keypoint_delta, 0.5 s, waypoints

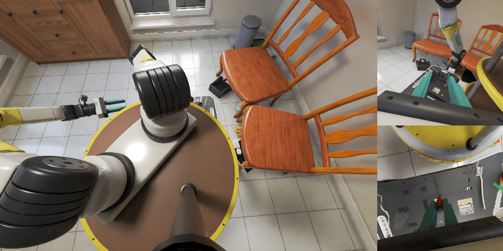R -9 992 452, 0 100 0, -99 0 -10, 16. L -393 669 397, 85 34 40, 43 0 -90, 40. Camera 1375, 0 93 36, 100 0 0

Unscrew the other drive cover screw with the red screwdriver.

R500503499477500512522501490
